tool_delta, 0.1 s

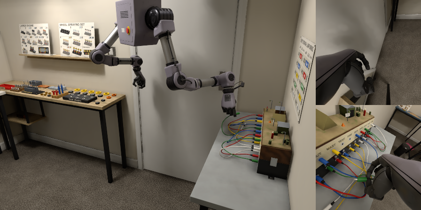R 434 538 1214, 29 94 16, -31 25 -92, 0, tips 14 37 108, 21 51 110, 5 45 63, -12 43 56, -28 40 51. L -180 509 1750, -43 88 -21, -77 -48 -41, 11, tips 15 -28 108, 22 -64 110, 5 -44 74, -11 -40 66, -27 -38 59. Base. Camera 646, -1 35 94, 100 3 0

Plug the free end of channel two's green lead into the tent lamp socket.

R518540484497496532500t502508497i499492494m500500499r500499500l500500500 L500500500500500500501t499500500i500500500m500500499r500499499l500500500 B500500500
